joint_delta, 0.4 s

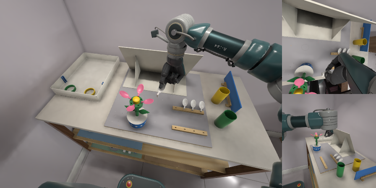R joints 97 27 -88 92 -79 101 -80, 481 -7 216, -58 30 -76, 59 -49 -65, 0, tips 15 37 124, 17 53 125, 7 45 63, -10 43 56, -22 42 51. Torso joints 665. Base. Camera 129 13 580, 62 13 -78, 21 -98 0

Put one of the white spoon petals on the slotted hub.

R529462517520600505751500t502511497i501491497m500500500r500500500l500500500
